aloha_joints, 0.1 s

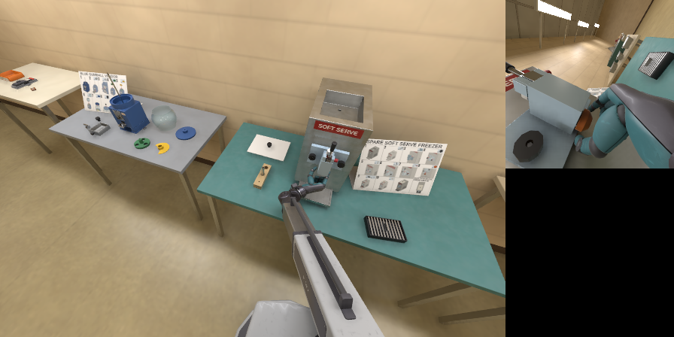R joints -24 59 203 65 78 48, 760 113 206, 95 -7 31, -7 -100 0, 28, tips 15 15 122, 16 81 123, 7 33 81, -8 30 74, -17 30 65. Torso joints 704. Base. Head 21 48. Camera 27 200 961, 62 24 -75, 36 -93 0
[-0.417, 1.025, 0.203, 1.136, 1.367, 0.842, 0.30, 0.015, 0.015, 0.122, 0.016, 0.081, 0.123, 0.007, 0.033, 0.081, -0.008, 0.030, 0.074, -0.017, 0.030, 0.065, 0.704, 0.000, 0.000, 0.000, 0.370, 0.846]

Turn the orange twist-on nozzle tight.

[-0.456, 1.072, 0.254, 1.318, 1.615, 0.706, 0.30, 0.015, 0.014, 0.122, 0.015, 0.081, 0.123, 0.007, 0.034, 0.084, -0.008, 0.031, 0.077, -0.017, 0.031, 0.067, 0.704, 0.000, 0.000, 0.000, 0.370, 0.846]
